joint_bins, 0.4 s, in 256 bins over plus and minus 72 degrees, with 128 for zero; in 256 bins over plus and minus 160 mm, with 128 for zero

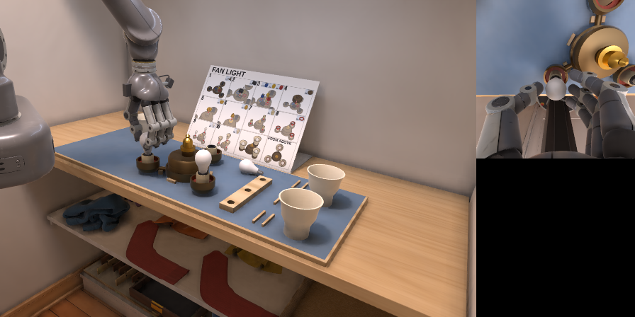R joints -68 33 -43 123 26 44 60, 439 226 117, 0 0 -100, 30 -95 0, 47, tips 0 -36 176, 30 33 178, 0 35 178, -30 33 178. Torso joints 791. Base. Camera 77 -646 440, 57 73 -38, 80 -60 6

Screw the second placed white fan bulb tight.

145 121 148 128 111 122 62 79 128 128 128 128 129 128 128 128 128 128 128 128 128 128 128 128
